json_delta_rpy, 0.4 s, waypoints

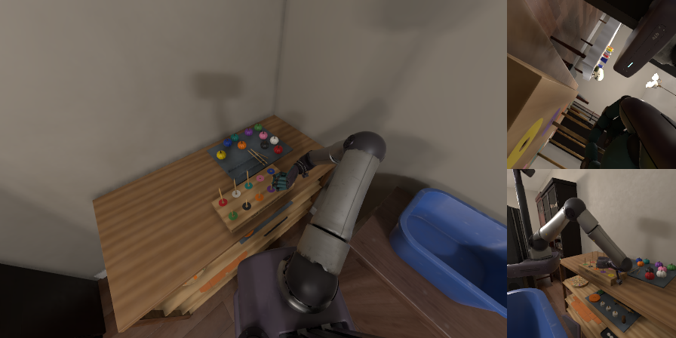R 464 -3 106, 22 95 -21, -98 22 -4, 0, tips 18 39 106, 19 54 108, 7 44 64, -10 42 57, -21 41 52. Base. Head -8 50. Camera 19 141 759, 63 -9 -77, -14 -99 0

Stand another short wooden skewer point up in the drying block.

{"arm": {"position": {"x": 0.5, "y": -0.8, "z": -4.1}, "thumb": {"thumb_x": 0.2, "thumb_y": 2.5, "thumb_z": -0.6}, "index": {"index_x": 0.1, "index_y": -3.2, "index_z": -1.9}, "middle": {"middle_x": 0.0, "middle_y": 0.0, "middle_z": -0.1}, "ring": {"ring_x": -0.1, "ring_y": 0.2, "ring_z": -0.3}, "little": {"little_x": 0.3, "little_y": 0.0, "little_z": 0.0}}, "base": {"forward": -0.1, "left": 0.0, "turn_left": 0.0}}
